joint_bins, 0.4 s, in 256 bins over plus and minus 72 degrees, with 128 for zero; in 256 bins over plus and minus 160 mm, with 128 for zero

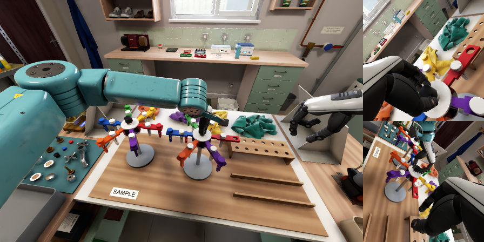R joints 97 74 -72 114 109 -72 -16, 419 -273 371, 1 0 -100, 54 84 0, 9, tips 15 29 124, 15 64 125, 6 43 74. L joints 102 16 -98 99 60 -71 76, 507 -17 273, 1 0 -100, -97 26 -1, 21, tips 20 -29 124, 24 -65 125, 5 -64 124. Torso joints 365. Base. Head 8 41. Camera 131 12 630, 75 10 -65, 14 -99 0

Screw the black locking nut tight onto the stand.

128 128 128 128 128 128 128 24 128 128 128 128 128 128 128 128 128 126 135 130 126 138 146 91 13 127 128 127 128 128 128 128 128 128 128 128 128 128 128 128
